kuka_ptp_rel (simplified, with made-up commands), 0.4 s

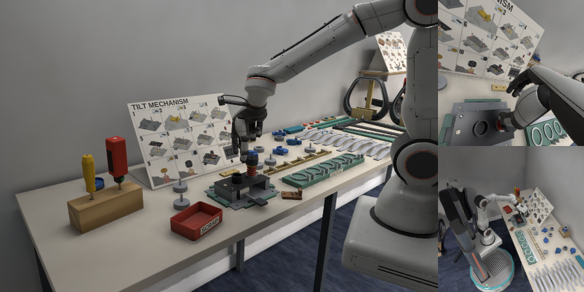R joints -6 1 122 -60 53 73, 568 -47 119, -1 0 -100, 61 -79 0, 59, tips 25 24 177, 34 104 178, 9 104 178, -14 58 93, -30 56 85. Torso joints 428. Base. Camera 134 880 476, 47 -83 -31, -87 -49 1

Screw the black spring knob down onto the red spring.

PTP_REL {A1 4.06, A2 -5.31, A3 5.76, A4 1.08, A5 -3.60, A6 -2.09}
GRIP(50.0)
SET_thumb({thumb_x -2.2, thumb_y 2.9, thumb_z -0.6})
SET_base({forward 0.2, left 0.3, turn_left 0.02})
